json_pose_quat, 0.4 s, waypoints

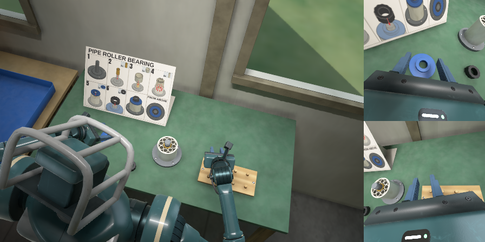R 468 -323 166, 78 16 -60, 19 -98 -1, 28. L 477 172 63, 61 -53 -59, -65 -76 0, 66. Base. Camera -162 -266 1262, 55 9 -83, 26 -96 7
{"right": {"position": [0.468, -0.323, 0.166], "rotation": [0.046, -0.892, -0.085, -0.442], "gripper": 0.028}, "left": {"position": [0.477, 0.172, 0.063], "rotation": [0.158, 0.836, -0.309, 0.425], "gripper": 0.066}, "base": [0.000, 0.000, 0.000]}

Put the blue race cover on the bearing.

{"left": {"position": [0.475, 0.168, 0.034], "rotation": [0.161, 0.834, -0.315, 0.424]}}
